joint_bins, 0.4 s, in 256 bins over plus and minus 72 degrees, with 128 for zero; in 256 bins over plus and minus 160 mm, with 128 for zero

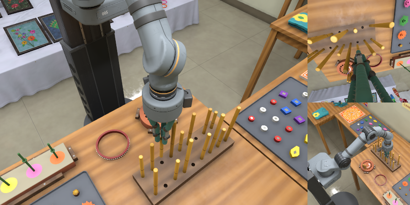R joints 35 -26 55 85 -12 46 -48, 619 -165 169, 1 0 -100, 44 -90 1, 11. Torso joints 863. Base. Camera 879 -428 752, -49 44 -75, 67 74 -1

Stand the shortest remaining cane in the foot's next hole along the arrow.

142 102 111 172 136 97 131 14 128 128 128 128
